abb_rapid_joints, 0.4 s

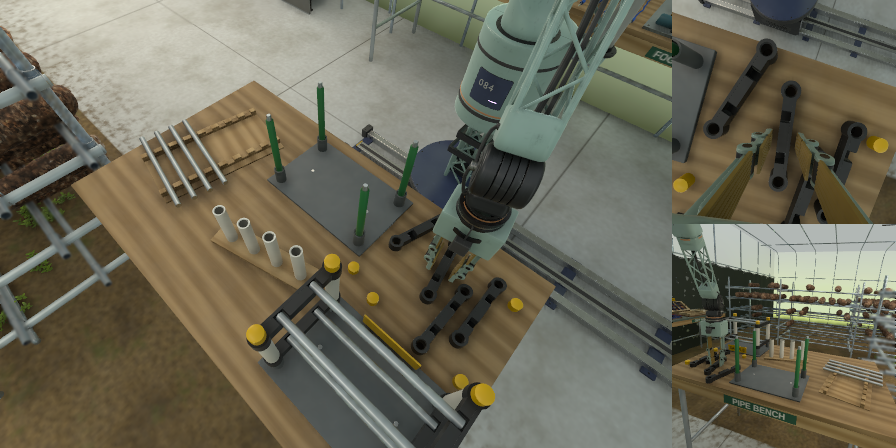R joints -19 52 95 0 33 9, 815 267 34, -1 0 -100, -18 98 0, 46. Torso joints 150. Camera 1248 312 777, -39 -36 -85, -69 72 1
MoveAbsJ [-18.8,51.9,95.3,-0.2,33.2,8.9], vmax, fine, tool0;
g_MoveTo 45.8;
Set_torso [150.1];

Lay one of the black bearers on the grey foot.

MoveAbsJ [-18.8,52.0,95.7,0.2,32.3,8.5], vmax, fine, tool0;
